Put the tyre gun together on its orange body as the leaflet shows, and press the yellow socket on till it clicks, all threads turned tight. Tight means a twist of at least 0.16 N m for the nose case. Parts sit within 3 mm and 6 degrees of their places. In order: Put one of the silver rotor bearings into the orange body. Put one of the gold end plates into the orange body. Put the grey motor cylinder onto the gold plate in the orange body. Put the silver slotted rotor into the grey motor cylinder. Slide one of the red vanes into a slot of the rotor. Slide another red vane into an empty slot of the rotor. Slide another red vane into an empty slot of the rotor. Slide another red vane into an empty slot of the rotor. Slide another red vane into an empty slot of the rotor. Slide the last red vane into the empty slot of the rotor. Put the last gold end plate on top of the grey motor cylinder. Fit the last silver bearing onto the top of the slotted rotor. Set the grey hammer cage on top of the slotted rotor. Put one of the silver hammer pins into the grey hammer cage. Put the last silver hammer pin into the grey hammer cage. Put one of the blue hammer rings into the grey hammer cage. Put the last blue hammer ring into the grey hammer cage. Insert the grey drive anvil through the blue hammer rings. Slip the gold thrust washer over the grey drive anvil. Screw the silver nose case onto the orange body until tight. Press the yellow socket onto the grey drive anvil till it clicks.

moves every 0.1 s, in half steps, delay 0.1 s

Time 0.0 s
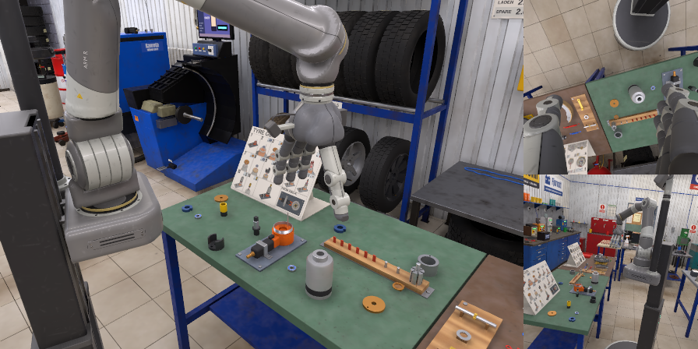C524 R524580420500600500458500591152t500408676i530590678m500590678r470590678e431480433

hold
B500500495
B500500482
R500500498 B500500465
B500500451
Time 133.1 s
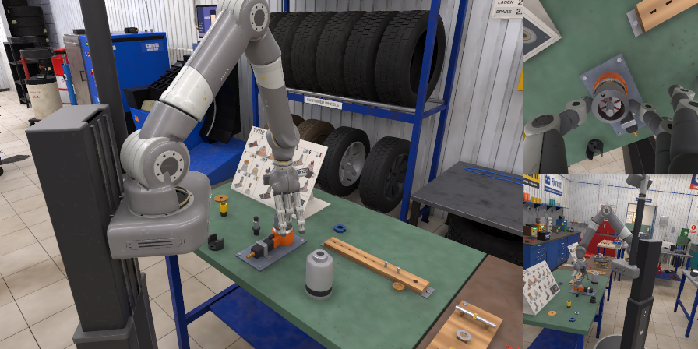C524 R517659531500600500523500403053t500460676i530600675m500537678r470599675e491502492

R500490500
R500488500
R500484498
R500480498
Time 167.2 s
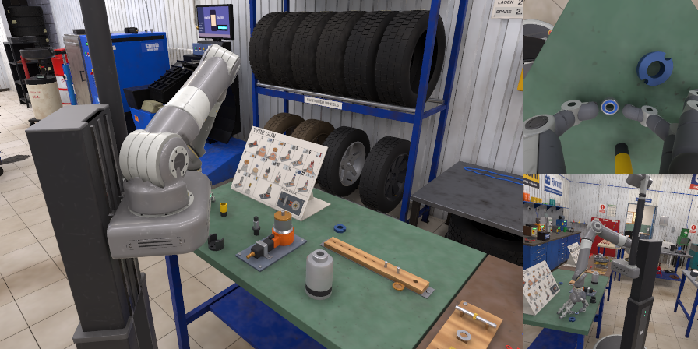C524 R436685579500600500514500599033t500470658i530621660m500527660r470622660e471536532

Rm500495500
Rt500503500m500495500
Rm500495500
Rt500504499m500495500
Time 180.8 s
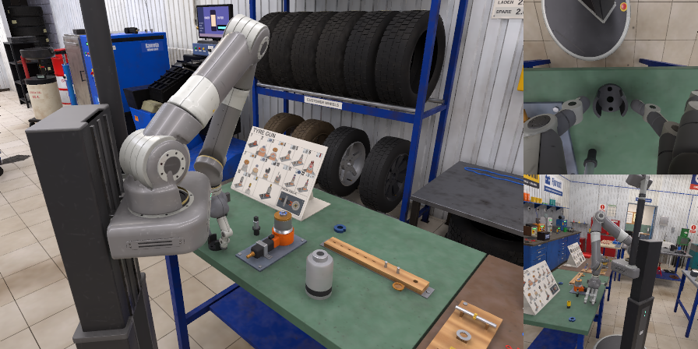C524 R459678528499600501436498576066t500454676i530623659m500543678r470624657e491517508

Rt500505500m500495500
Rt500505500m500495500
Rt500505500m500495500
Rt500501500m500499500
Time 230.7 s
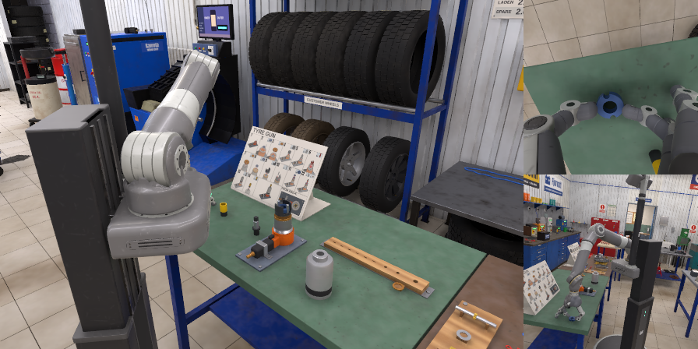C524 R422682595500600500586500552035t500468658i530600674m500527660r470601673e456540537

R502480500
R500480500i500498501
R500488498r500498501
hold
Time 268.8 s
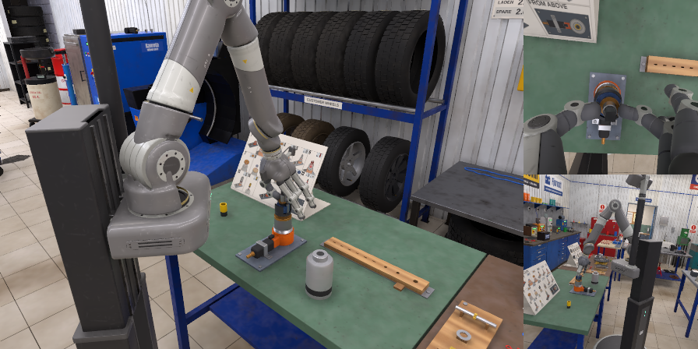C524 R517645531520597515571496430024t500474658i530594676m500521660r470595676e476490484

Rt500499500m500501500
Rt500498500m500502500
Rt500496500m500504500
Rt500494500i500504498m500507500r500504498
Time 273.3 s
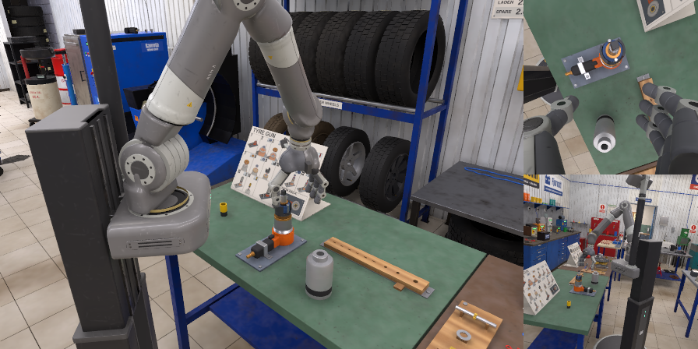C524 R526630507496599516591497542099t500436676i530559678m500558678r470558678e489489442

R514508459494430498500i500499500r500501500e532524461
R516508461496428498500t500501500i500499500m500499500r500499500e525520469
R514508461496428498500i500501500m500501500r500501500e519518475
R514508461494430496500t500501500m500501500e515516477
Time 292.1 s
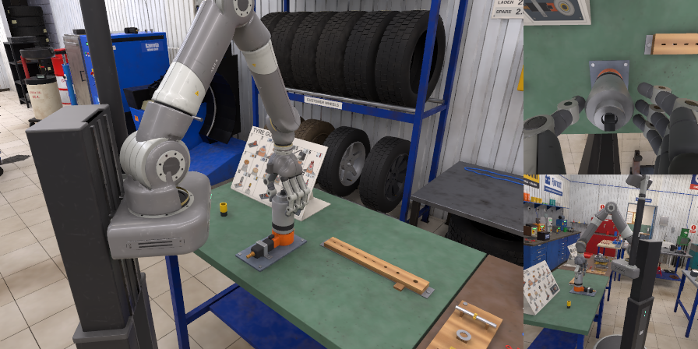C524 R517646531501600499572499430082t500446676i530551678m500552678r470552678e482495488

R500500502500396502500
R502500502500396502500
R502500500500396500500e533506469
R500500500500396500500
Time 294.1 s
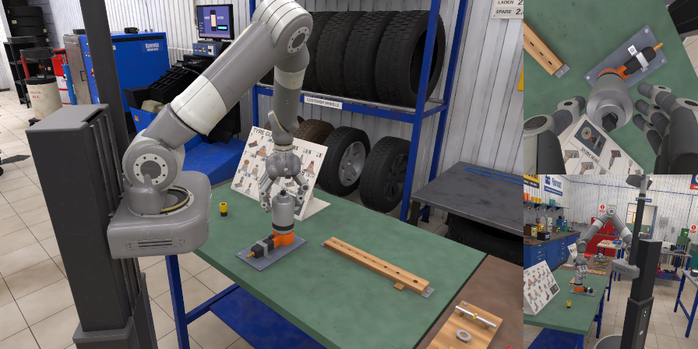C524 R516646531499600500401499489080t500447676i530551678m500551678r470551678e511507461

Rt500505500i500495500m500495500r500495500
Rt500505500i500495500m500495500r500495500
Rt500499500i500495500m500495500r500495500
Rt500499500i500495500m500499500r500495500
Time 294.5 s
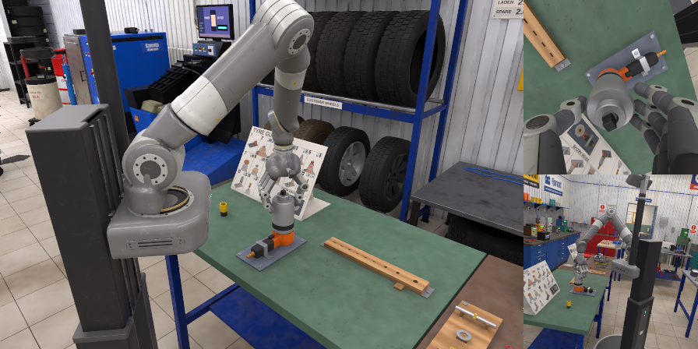C524 R516646531499600500402499482071t500451676i530544678m500546678r470545678e512508461

Ri500495500r500495500
Ri500495500m500501500r500494500
Ri500495500r500494500
Ri500495500r500494500
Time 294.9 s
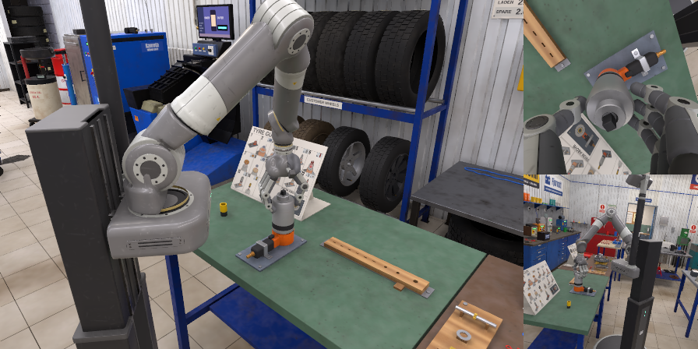C524 R516646531499600500402499482073t500450676i530539678m500546678r470539679e512508461

Ri500495500r500494500
Ri500494500r500494500
Ri500499500r500494500
Rt500506499i500498499m500497500r500497499
Rt500513498i500495498m500494499r500495498
Rt500519497i500491498m500491499r500492497
Ri500491498m500491499r500491497
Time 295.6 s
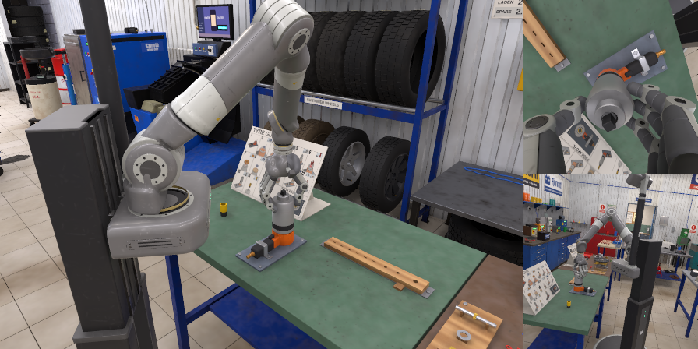C524 R516646531499600500402499482069t500451676i530534678m500545678r470533678e512508461

Rt500519498i500489498m500490499r500489498
Rt500518497
hold
R498500500500502500500
R500500500500532500500
R500500500500572500500
R500500500500596500500
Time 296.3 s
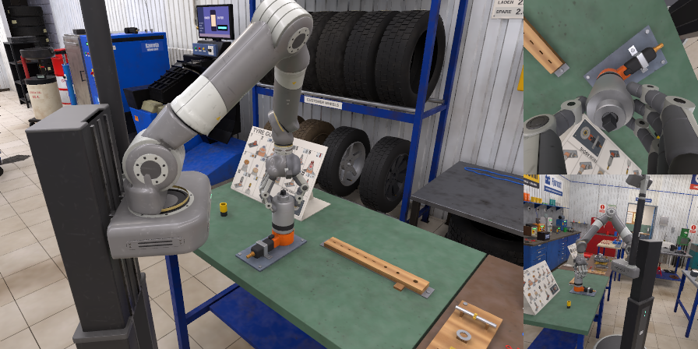C524 R516646531499600500400499501068t500452676i530533678m500544678r470532678e511507461

R500500502500600500500
R500500502500600500500
R500500500500604500500e479486519
R500500500500606500500
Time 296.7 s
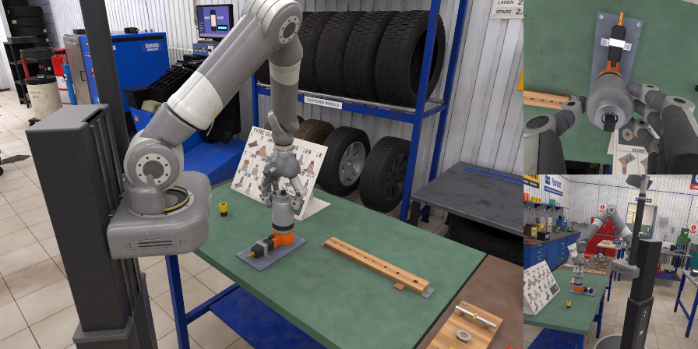C524 R517646532499600501430499571068t500452676i530533678m500544678r470532678e506504466

R502500500500604500500
R502500500500604500500
R502500500500604500500
R502500500500604500500
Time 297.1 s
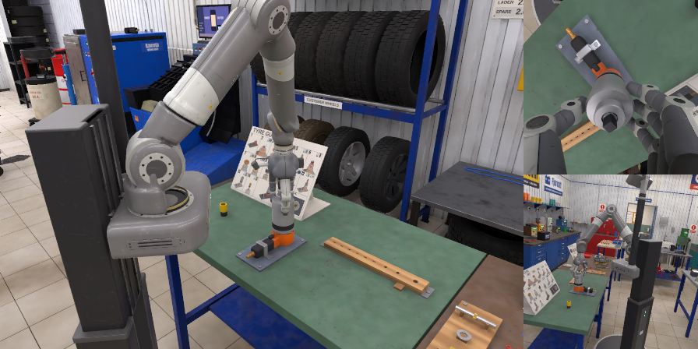C524 R517646532500600501505499600068t500452676i530533678m500544678r470532678e501500471

R502500500500606500500
R502500500500606500500
R502500500500604500500
R502500500500604500500e477494521
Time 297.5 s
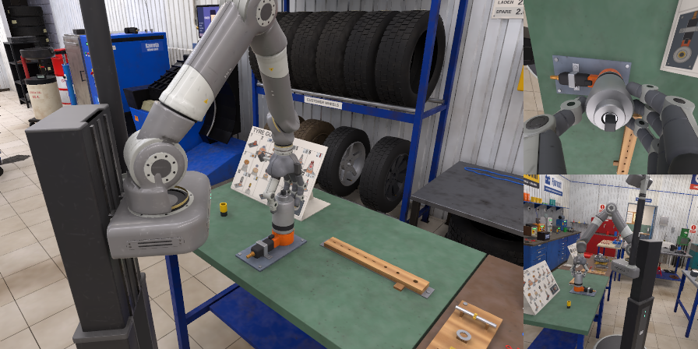C524 R517646531500600501577499564068t500452676i530533678m500544678r470532678e495497477

R500500498500604500500
R500500498500604500500
R500500498500606500500
R500500500500604500500
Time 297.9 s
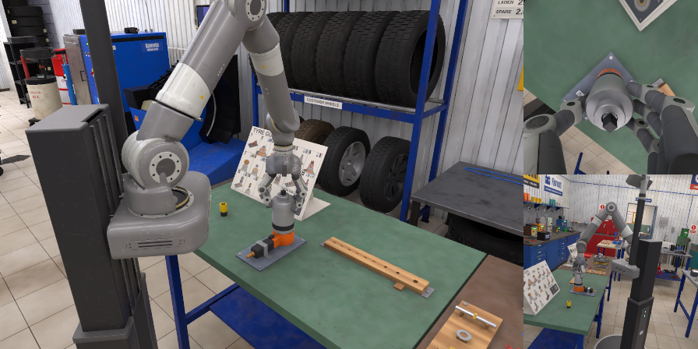C524 R517646531501600500599499488068t500452676i530532678m500543678r470532678e489496482

R500500500500604500500
R500500500500604500500
R500500500500604500500
R500500500500604500500e479500519
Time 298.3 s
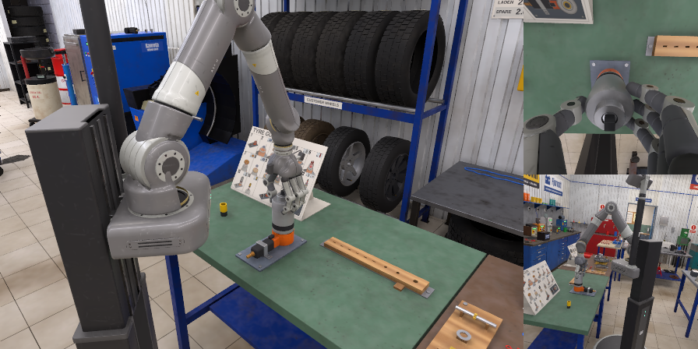C524 R517646531501600500559499419068t500452676i530532678m500544678r470532678e482495488

R500500500500604500500
R500500500500604500500
R498500500500604500500
R498500500500606500500
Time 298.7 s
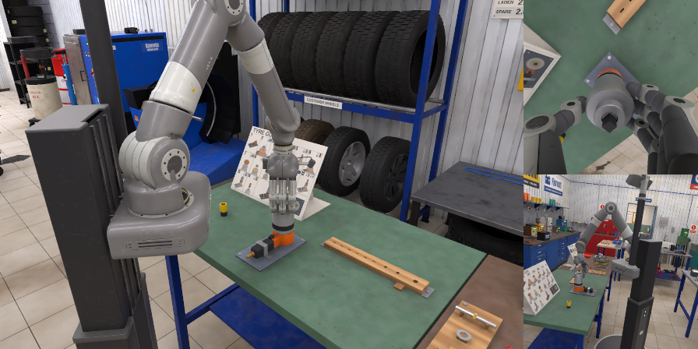C524 R517646531500600499481499402068t500452676i530533678m500544678r470532678e477495493

R500500500500606500500
R500500500500580500500
R500500500500536500500
hold
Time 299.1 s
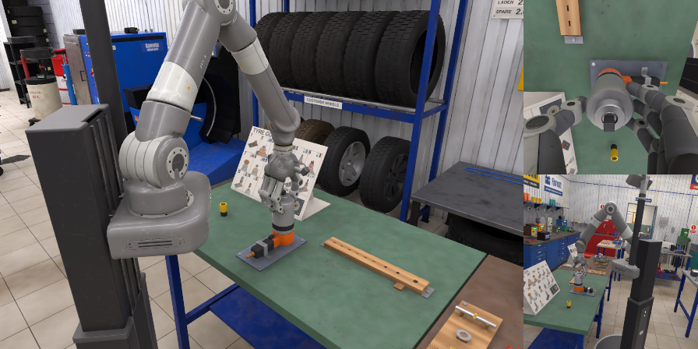C524 R516646531499600500423499436068t500452676i530533678m500544678r470532678e471496498

hold
Rt500514498i500493498m500493499r500493498
Rt500505500i500498500m500498500r500497500
Rt500499500i500501500m500501500r500501500
Rt500498500i500502500m500502500r500502500
Rt500497500i500503500m500503500r500503500
Rt500496500i500504500m500504500r500504500
Rt500491500i500517500m500508500r500517500
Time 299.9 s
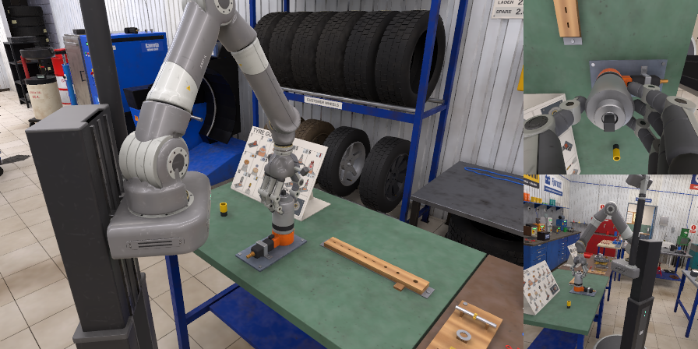C524 R516646531499600500423499436073t500449676i530535678m500546678r470534679e471496499

Rt500494500m500505500r500517499
Rt500499500i500511500m500502500r500512499
Rt500503500
R500500500500492500500
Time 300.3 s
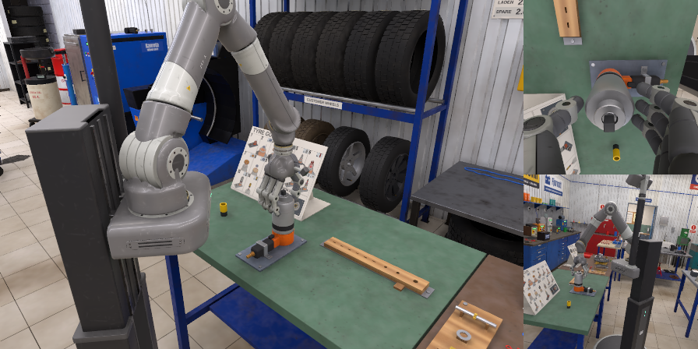C524 R516646531499600500423499436085t500443676i530550678m500552678r470550678e471496499

R500500498500454500500
R502500498500414500500
R502500498500398500500
R500498500500396500500e531496469
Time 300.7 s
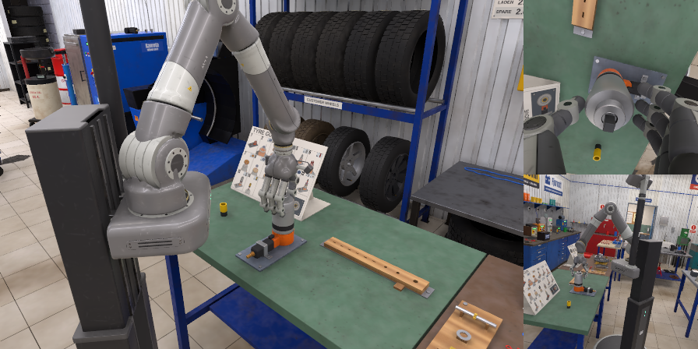C524 R517647531499600499450499413083t500446676i530551678m500552678r470551678e473496496

R500498500500396500500
R502500498502396500500
R502500500502396500500
R502500500500396500500
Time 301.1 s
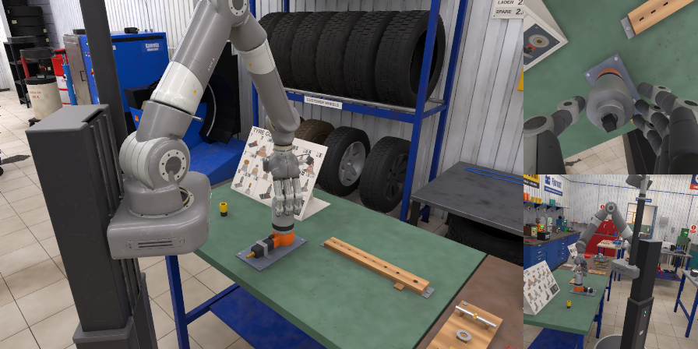C524 R517646531500600499530499405082t500446676i530551678m500552678r470551678e480495490

R502500500500396500500
R502500502500396502500
R500500500500396502500
R500500500500396500500
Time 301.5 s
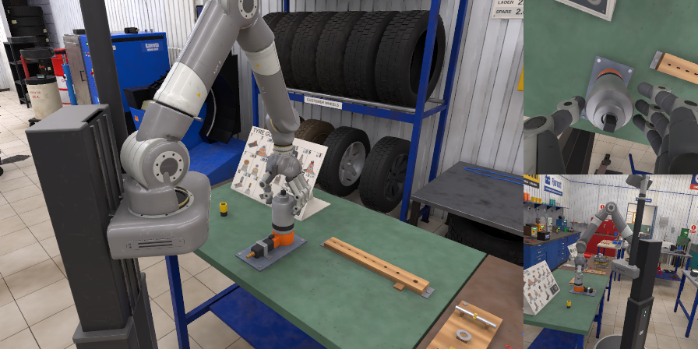C524 R517646531501600500590499457082t500446676i530551678m500552678r470551678e486496485

R500500502500396500500
R500500502500396500500
R500500500500396500500e533508471
R500500500500396500500
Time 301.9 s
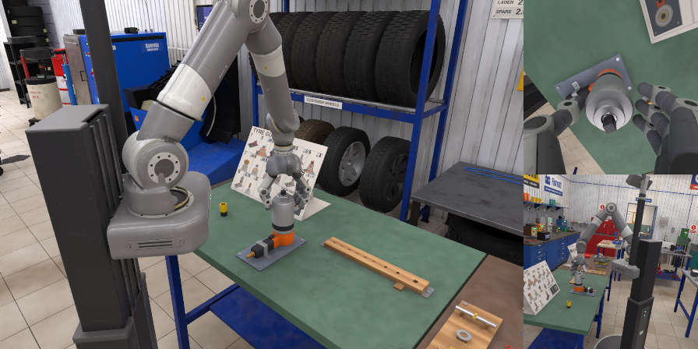C524 R517646531501600500593499537082t500446676i530551678m500552678r470551678e491497480

R500500500500396500500
R498500502500396500500
R498500502500396502500
R498500500498396502500
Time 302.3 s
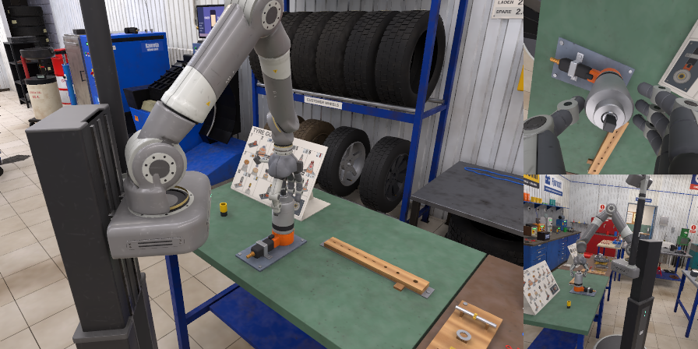C524 R517646532501600501536499593082t500446676i530551678m500552678r470551678e498499474

R500500498500396500500
R498500500500396500500
R498500500500396500500
R498500498500396500500
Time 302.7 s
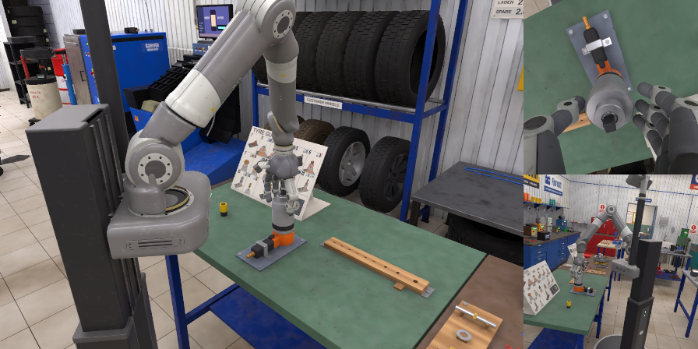C524 R517646532500600500456499590082t500446676i530551678m500552678r470551678e504502468

R498500498500398500500
R498500498500400500500e525520475
R500500498500400500500
R500500498500402500500t500503500i500498500m500498500r500497500
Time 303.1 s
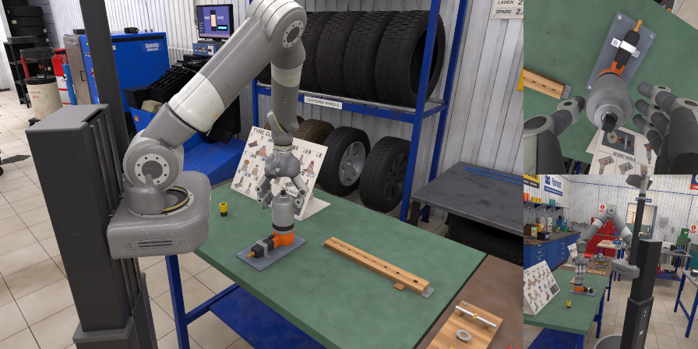C524 R516646531499600500405499531082t500446676i530551678m500552678r470551678e509506463

R500500500500436500500t500505500i500495500m500495500r500495500
R500500500500478500500t500505500r500495500
R500500500500496500500t500505500i500495500m500495500r500495500
Rt500501500i500495500m500495500r500495500
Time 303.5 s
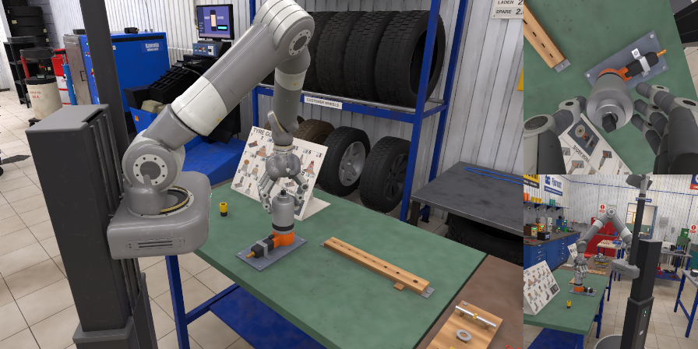C524 R516646531499600500402499482075t500449676i530548678m500548678r470548678e512508461

Rt500499500i500495500m500495500r500495500
R498500500i500495500m500500499r500495500
Ri500495500m500501500r500495500
Ri500494500r500495500
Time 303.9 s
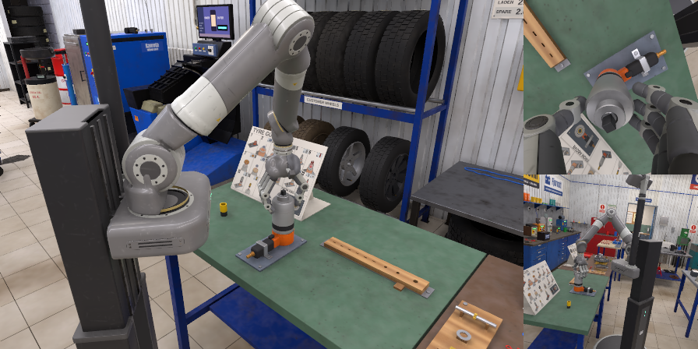C524 R516646531499600500402499482073t500449676i530542678m500545678r470542678e512508461

Ri500494499r500495500
Ri500494500r500495500
Ri500495500r500495500
Ri500495500r500495500
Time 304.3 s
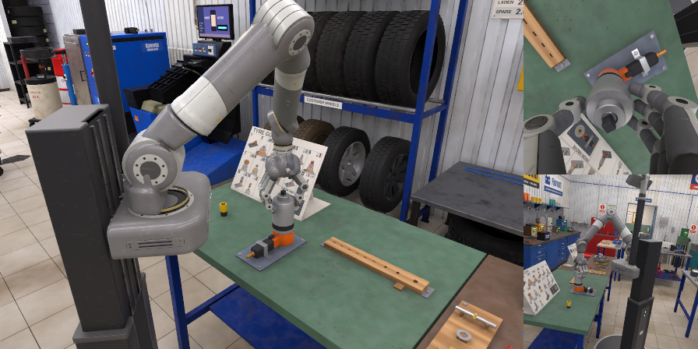C524 R516646531499600500402499482074t500449676i530535678m500547678r470536678e512508461

Ri500499500r500495500
Rt500502500i500499500m500499500r500499500
Rt500509499i500496499m500496499r500497499
Rt500516498i500492498m500492499r500494498
Rt500519497i500490497m500491499r500491498
R500500500
Rt500519497i500488498m500490499r500490498
Ri500489498
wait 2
R500500500500544500500e479482519
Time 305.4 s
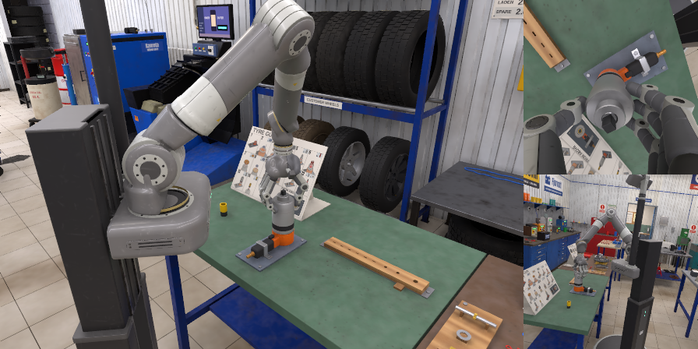C524 R516646531499600500402499483069t500451675i530532678m500544678r470532678e512508461

R500500502500588500500
R500500502500600500500
R500500502500600500500
R502500502500600500500
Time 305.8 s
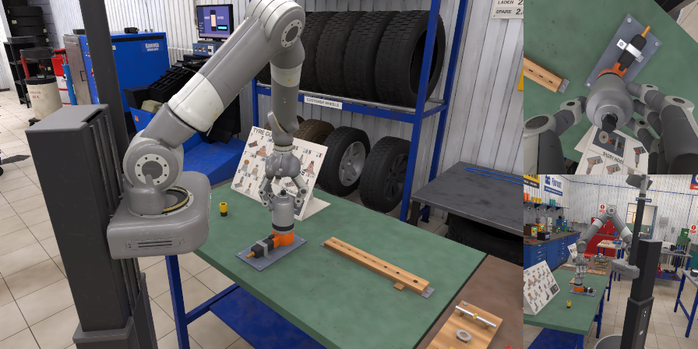C524 R516647531499600500406499535069t500451675i530532678m500544678r470532678e508505465

R502500502500604500500
R502500502500604500500
R502500500500604500500
R502500500500606500500
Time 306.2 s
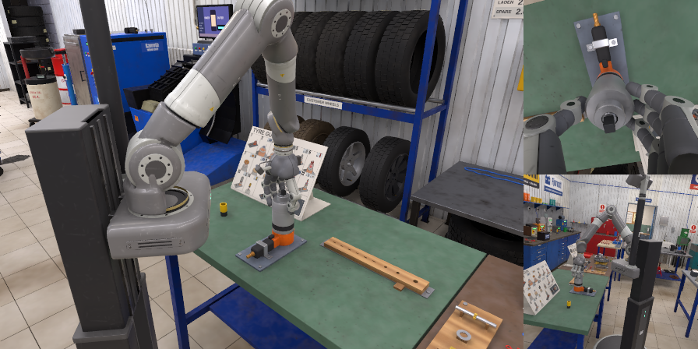C524 R517647532499600501460499592069t500451675i530532678m500544678r470532678e502501470

R502500500500606500500
R502500500500604500500
R502500500498604500500
R502500500498604500500
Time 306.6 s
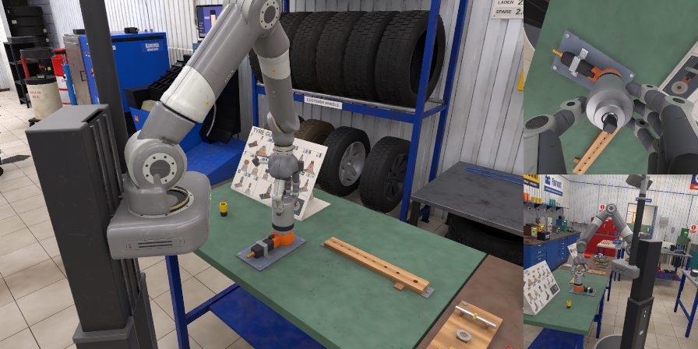C524 R517647532500600501541499591069t500451675i530532678m500544678r470532678e496498476

R502500498500604500500
R502500498500604500500
R502500498500604500500
R500500498500606500500
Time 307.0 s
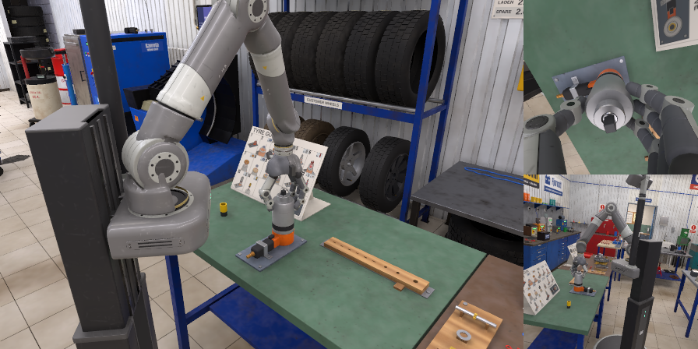C524 R517647531500600501594500533069t500451675i530532678m500544678r470532678e489496482

R500500498498604500500
R500500498498604500500
R500500498500604500500
R498500498500604500500
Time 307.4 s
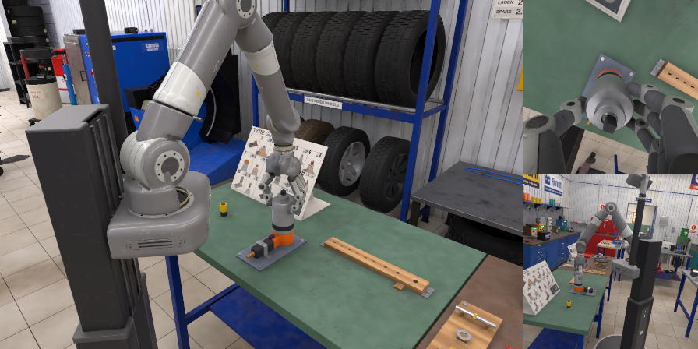C524 R517647531501600499588499453069t500451675i530532678m500544678r470532678e483495488

R498500498500604500500
R498500498500604500500
R498500500500604500500e477502521
R498500500500606500500
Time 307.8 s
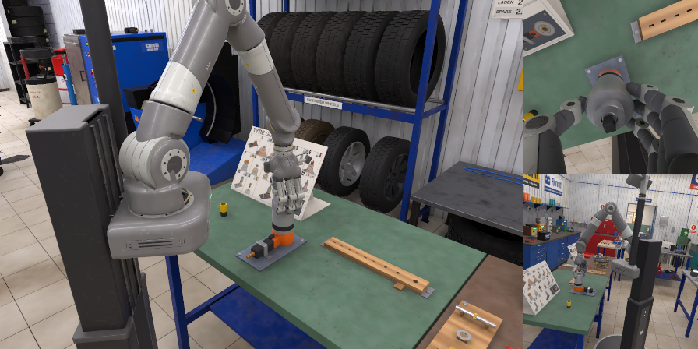C524 R517647531500600499526499403069t500451675i530532678m500544678r470532678e476495494

R498500500500606500500
R498500500500604500500
R498500500500600500500
R500500500500566500500
